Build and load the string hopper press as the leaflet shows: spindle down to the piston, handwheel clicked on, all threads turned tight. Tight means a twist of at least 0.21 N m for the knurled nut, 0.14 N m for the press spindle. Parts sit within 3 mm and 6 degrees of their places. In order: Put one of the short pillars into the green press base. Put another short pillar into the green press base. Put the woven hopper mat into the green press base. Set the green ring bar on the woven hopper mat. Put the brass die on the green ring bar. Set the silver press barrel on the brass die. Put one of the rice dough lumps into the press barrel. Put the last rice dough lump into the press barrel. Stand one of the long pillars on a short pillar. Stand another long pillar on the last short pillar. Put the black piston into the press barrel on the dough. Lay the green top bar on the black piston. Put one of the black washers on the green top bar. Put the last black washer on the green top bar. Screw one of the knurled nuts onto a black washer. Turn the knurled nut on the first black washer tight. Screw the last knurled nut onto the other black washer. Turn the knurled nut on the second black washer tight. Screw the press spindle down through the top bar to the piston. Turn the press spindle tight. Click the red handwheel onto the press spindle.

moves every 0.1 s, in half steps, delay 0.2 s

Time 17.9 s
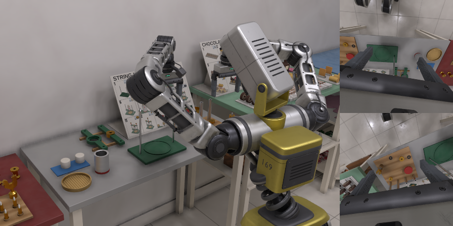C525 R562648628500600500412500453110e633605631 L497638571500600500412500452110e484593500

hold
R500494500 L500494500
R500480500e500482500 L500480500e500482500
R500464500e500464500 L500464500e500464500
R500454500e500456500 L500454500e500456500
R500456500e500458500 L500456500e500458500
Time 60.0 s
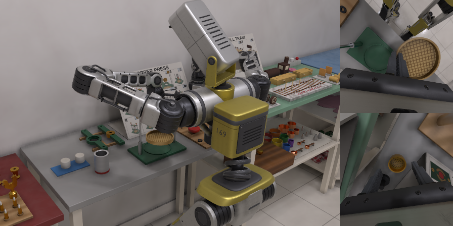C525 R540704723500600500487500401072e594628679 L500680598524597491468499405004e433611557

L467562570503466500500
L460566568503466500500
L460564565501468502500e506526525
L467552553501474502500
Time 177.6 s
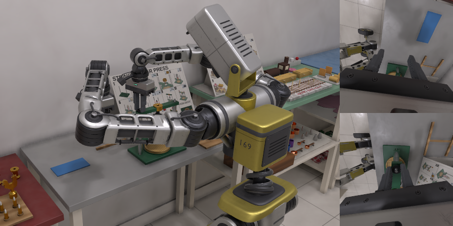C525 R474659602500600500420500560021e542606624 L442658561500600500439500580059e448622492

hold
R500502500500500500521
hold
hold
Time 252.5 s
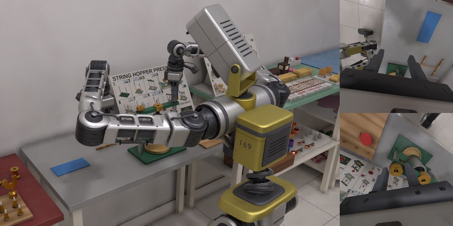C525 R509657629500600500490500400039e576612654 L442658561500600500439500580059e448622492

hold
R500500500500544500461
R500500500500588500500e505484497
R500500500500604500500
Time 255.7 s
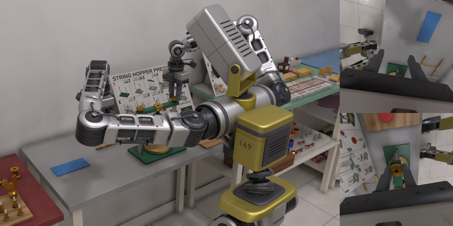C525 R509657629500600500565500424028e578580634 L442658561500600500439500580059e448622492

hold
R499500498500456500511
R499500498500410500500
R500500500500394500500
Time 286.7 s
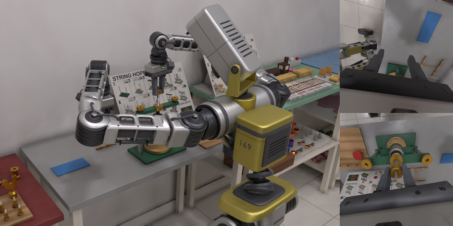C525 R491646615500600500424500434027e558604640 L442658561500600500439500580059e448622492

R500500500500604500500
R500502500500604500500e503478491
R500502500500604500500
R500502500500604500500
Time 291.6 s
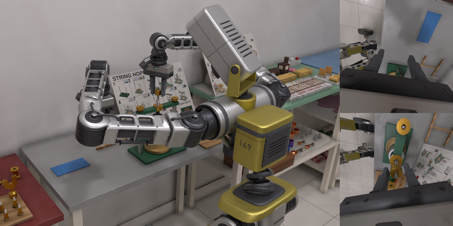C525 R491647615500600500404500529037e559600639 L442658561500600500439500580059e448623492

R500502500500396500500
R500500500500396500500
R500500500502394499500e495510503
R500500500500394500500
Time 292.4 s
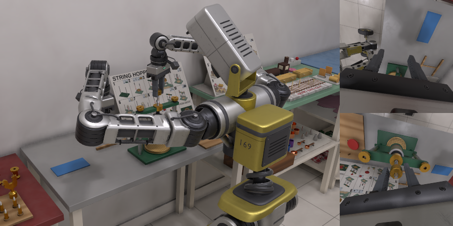C525 R491646616500600500461500408037e558606641 L442658561500600500439500580059e448622492

hold
hold
R500500500502544499463
R500500500500586500500
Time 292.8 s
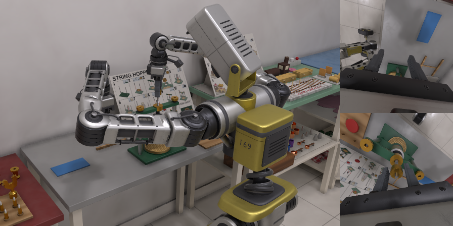C525 R491646616500600500488500401037e557607641 L442658561500600500439500580059e448622492

R499502498500604500500e506482494
R500502500500604500500
R500502500500604500500
R500502500500604500500
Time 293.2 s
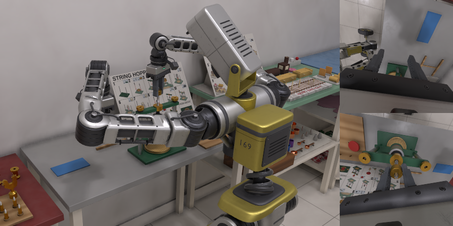C525 R491647615500600500441500419027e558605641 L442658561500600500439500580059e448622492

R500502500500606500500
R500502500500606500500e506478491
R500502500500604500500
R500502500500604500500
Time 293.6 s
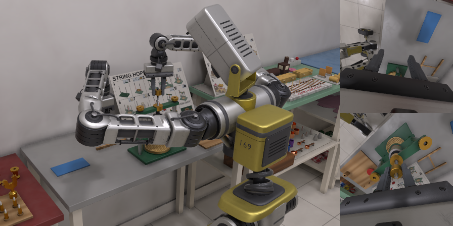C525 R491647615500600500401500485027e559602639 L442658561500600500439500580059e448622492

R500502500500604500500
R500502500500604500500
R500502500500604500500
R500502500500604500500e505476485
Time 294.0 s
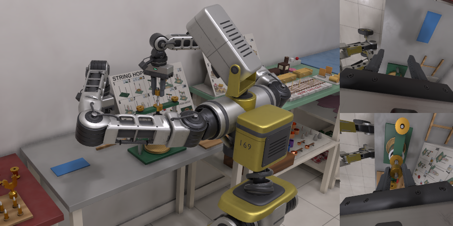C525 R491647615500600500419500559027e560598638 L442658561500600500439500580059e448622492

R500502500500604500500
R500502500500604500500
R500502500500604500500
R500502500500606500500
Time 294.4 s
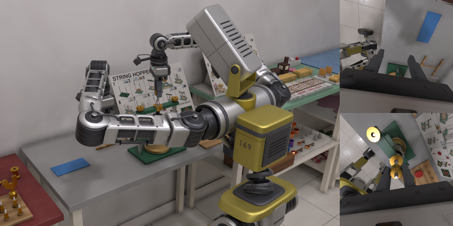C525 R491647615500600500484500599027e561593635 L442658561500600500439500580059e448622492

R500502500500606500500e503474479
R500502500500604500500
R500502500500604500500
R500502500500604500500
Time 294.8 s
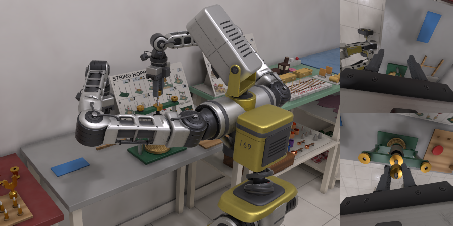C525 R491647615500600500558500581027e562588631 L442658561500600500439500580059e448622492

R500502500500604500500
R500502500500604500500
R500502500500604500500e500476467
R500502500500604500500
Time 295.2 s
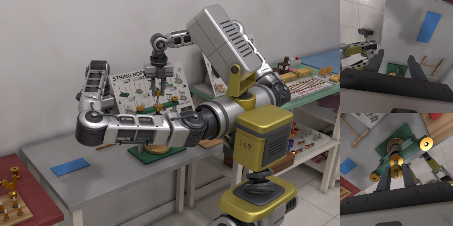C525 R491647615500600500600500507027e562583626 L442658561500600500439500580059e448622492

R500502500500604500500
R500502500500598500500
R500500500500562500500
hold
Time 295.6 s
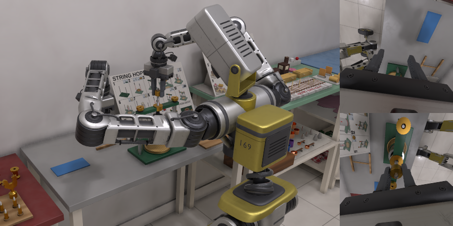C525 R491647615500600500582500442027e562579620 L442658561500600500439500580059e448622492

hold
hold
R500500500500456500510
R500500500500412500500
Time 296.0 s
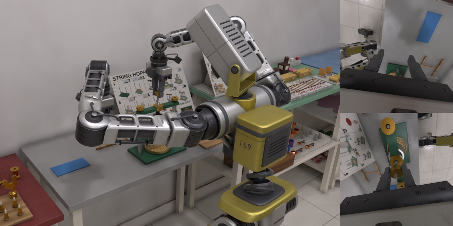C525 R491648615500600500563500422027e562578618 L442658561500600500439500580059e448622492

R498500501500396500500
R498500501500396500500
R500500500500396500500
R500500500500396500500
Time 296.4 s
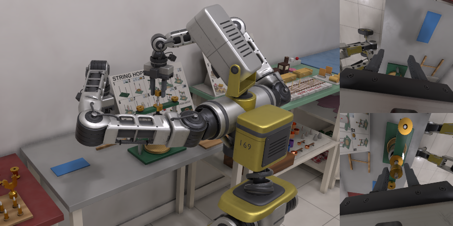C525 R491648615500600500593500463037e562581623 L442658561500600500439500580059e448622492

R500500500500396500500e499516520
R500502500500396500500
R500502500501396502500
R500500500501396502500
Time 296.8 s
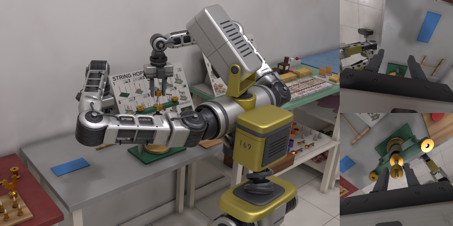C525 R491647616500600500592500540037e562585628 L442658561500600500439500580059e448622492

R500500500500396500500
R500500500500396500500
R500500500500396500500
R500500500500396500500e495518510
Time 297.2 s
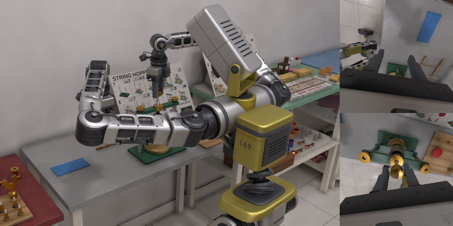C525 R491648615500600500537500593037e561590633 L442658561500600500439500580059e448622492

R500500500500396500500
R500500500500396500500
R500500500500394500500
R500500500500394500500
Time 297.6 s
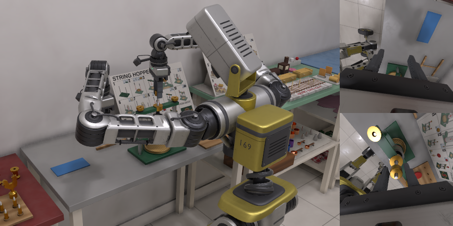C525 R491647615500600500452500588037e560596637 L442658561500600500439500580059e448622492

R500500500500396500500
R500502500500396500500e497514507
R500502500500396500500
R500500500500396500500
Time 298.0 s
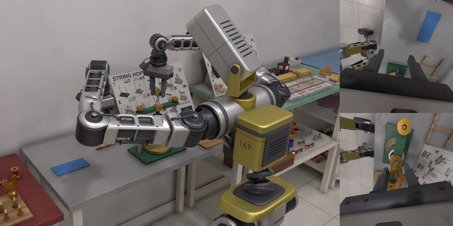C525 R491648615500600500404500528037e559600639 L442658561500600500439500580059e448622492

R500500500500396500500
R500500500500396500500
R500500500500396500500
R500500500500394500500
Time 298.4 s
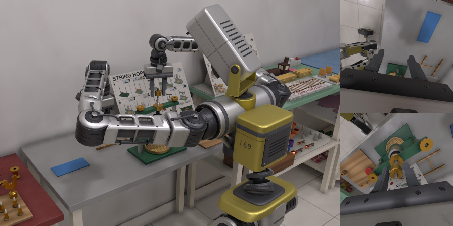C525 R491648615500600500408500461037e558603640 L442658561500600500439500580059e448622492

R500500500500394500500e497508502
R500500500500402500500
R500500500500440500500
R500502500500478500500
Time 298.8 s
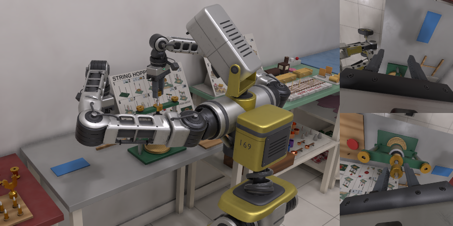C525 R491648616500600500463500407037e557607641 L442658561500600500439500580059e448622492

R500500500
hold
hold
hold
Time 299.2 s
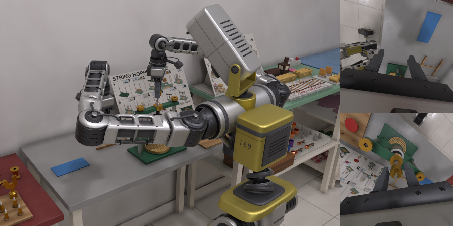C525 R491648616500600500489500401037e557608641 L442658561500600500439500580059e448622492

R500500500500544500463
R500500500500588500500
R500502500500604500500
R500500500500604500500
R500500500500606500500e505480492
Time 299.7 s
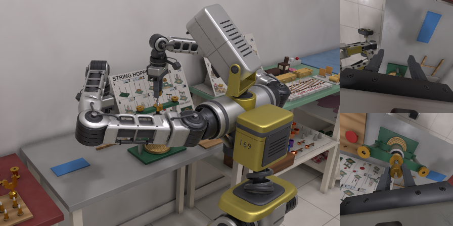C525 R491648616500600500459500409027e557606641 L442658561500600500439500580059e448622492

R500500500500606500500
R500500500500604500500
R499500498500604500500
R499502498500604500500
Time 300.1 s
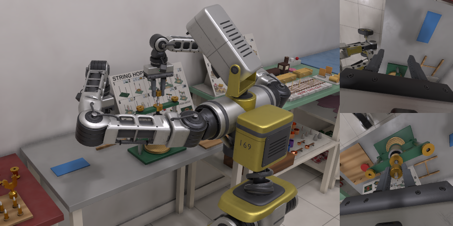C525 R491648616500600500406500465027e559603640 L442658561500600500439500580059e448622492

R499502498500604500500e505478490
R499502498500606500500
R499502498500606500500
R499502498500604500500
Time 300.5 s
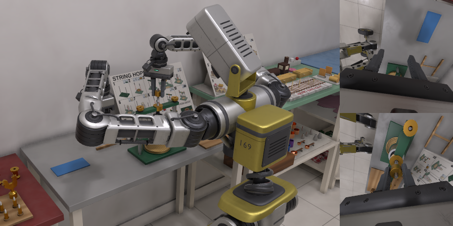C525 R491648616500600500409500541027e560599639 L442658561500600500439500580059e448622492

R499502498500604500500
R499502498500604500500
R497502499500604500500e504476483
R497502499500604500500
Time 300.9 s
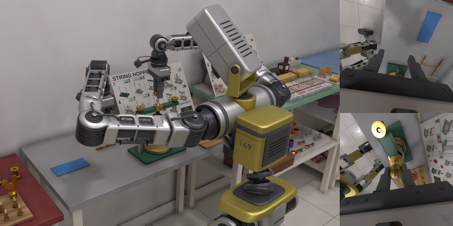C525 R492648616500600500465500594027e560595636 L442658561500600500439500580059e448622492

R497502499500606500500
R498500501500606500500
R498500501500604500500
R498500501500604500500e504474476
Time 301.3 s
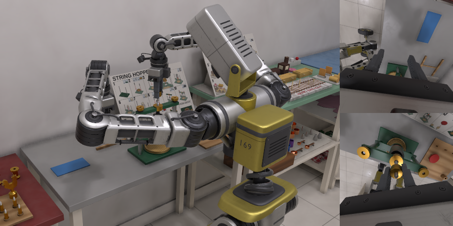C525 R492648615500600500550500587027e561589632 L442658561500600500439500580059e448622492

R498500501500606500500
R498500501500606500500
R498500501500604500500
R498500501500604500500
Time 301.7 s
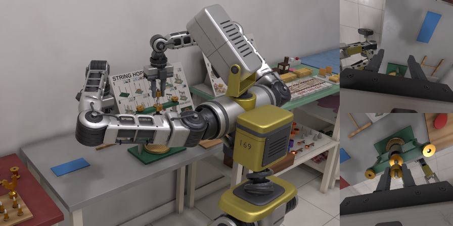C525 R491648615500600500597500526027e562584627 L442658561500600500439500580059e448622492

R498502501500604500500
R500502500500604500500
R500500500502598499500e499478462
R500500500502562499500
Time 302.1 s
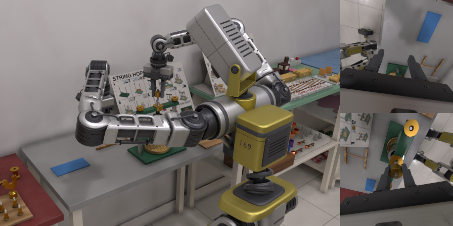C525 R491649615500600499591500459027e562581623 L442658561500600500439500580059e448622492

hold
R500500500500502500500
hold
R500500500500492500510
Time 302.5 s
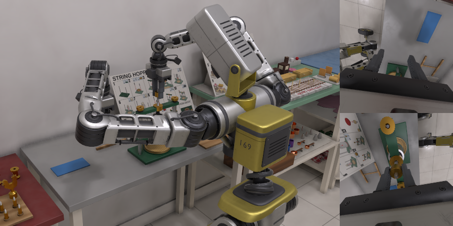C525 R491649615500600500563500422027e562578618 L442658561500600500439500580059e448622492

R500500500500454500500
R500500500500412500500
R501500502500392500500
R501500502500390500500
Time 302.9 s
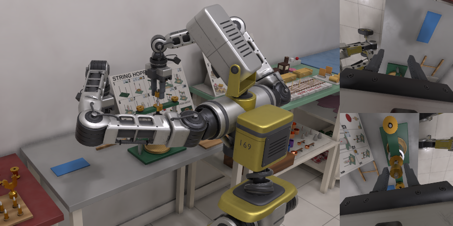C525 R491649615500600500579500439037e562580622 L442658561500600500439500580059e448622492

R500500500500390500500
R500502500500388500500
R500502500500388500500e498520523
R500500500500390500500
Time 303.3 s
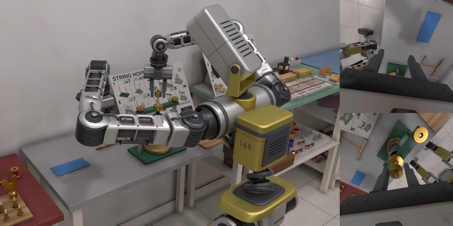C525 R491649615500600500599500517037e562586629 L442658561500600500439500580059e448622492

R500498500500390500500
R500500500500390500500
R500502500500388500500
R500500500500388500500
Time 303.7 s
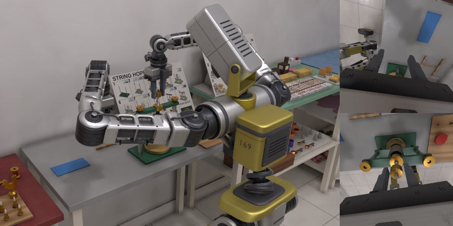C525 R491649615500600500562500578037e561589632 L442658561500600500439500580059e448622492

R500500500500390500500e499520513
R500500500500390500500
R500500500500388500500
R500500500500388500500
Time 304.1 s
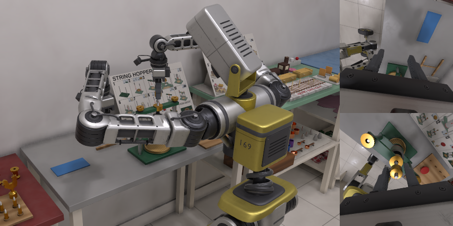C525 R491649616500600500474500597037e560596636 L442658561500600500439500580059e448623492

R500502500500390500500
R500500500499390498500e495516508
R500500500499388498500
R499500498500388500500
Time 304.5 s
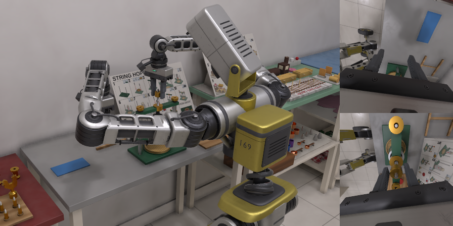C525 R491649616500600500416500554037e560600639 L442658561500600500439500580059e448622492

R500500500500390500500
R500500500500390500500
R500500500500388500500
R500500500500388500500e498512504
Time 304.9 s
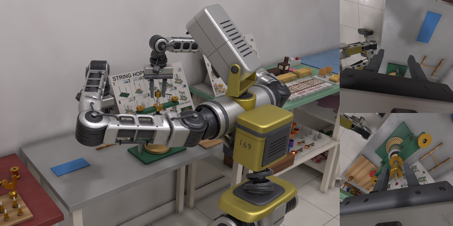C525 R491649615500600500406500465037e558605641 L442658561500600500439500580059e448622492

R500502500500388500500
R500500500500396500500
R500500500500436500500
R500500500500478500500
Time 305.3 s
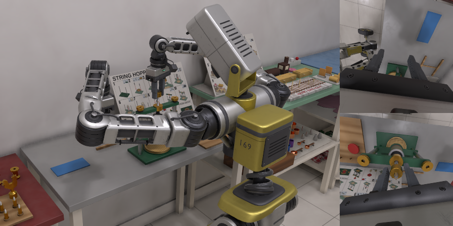C525 R491649615500600500454500411037e558607641 L442658561500600500439500580059e448622492

hold
R500500500
R500500500500508500463
R500500500500544500500
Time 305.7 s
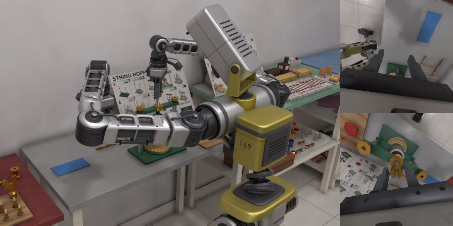C525 R491649616500600500481500402037e557608642 L442658561500600500439500580059e448622492

R500500500500586500500
R500500500500606500500e507482496
R500500500500608500500
R500500500500608500500
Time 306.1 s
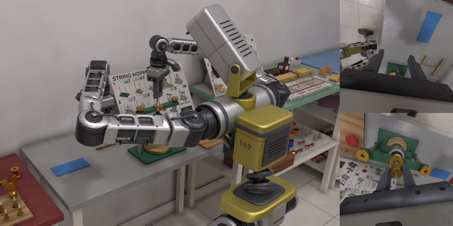C525 R491649616500600500442500418027e558606641 L442658561500600500439500580059e448622492

R500500500500610500500
R500500500500610500500e505480492
R500500500500608500500
R500500500500608500500
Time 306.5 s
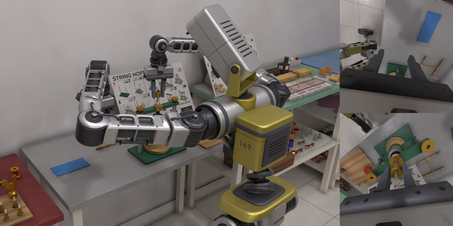C525 R491649616500600500401500486027e559602640 L442658561500600500439500580059e448622492

R500500500500608500500
R499500498500608500500e504476488
R499500498500610500500
R500500500500610500500
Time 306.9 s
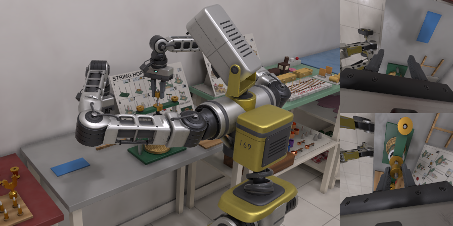C525 R491649616500600500422500562027e560598638 L442658561500600500439500580059e448622492

R500500500500608500500
R500500500500608500500
R500500500500610500500e504476483
R498500501500610500500
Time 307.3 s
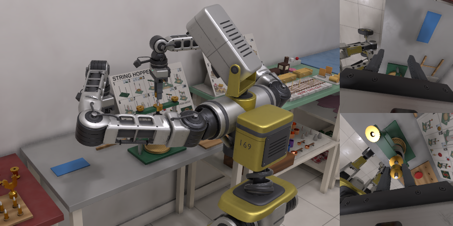C525 R491649615500600500482500598027e560595636 L442658561500600500439500580059e448622492

R498500501500608500500
R498500501500608500500
R498500501500602500500e504474476
R500500500500566500500
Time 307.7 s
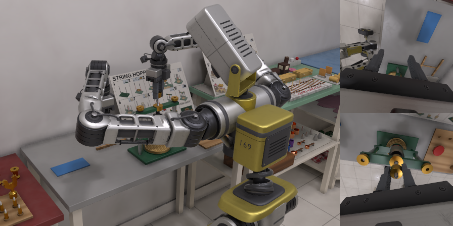C525 R491649615500600500559500581027e561590633 L442658561500600500439500580059e448622492

R501500497500526500500
hold
hold
hold
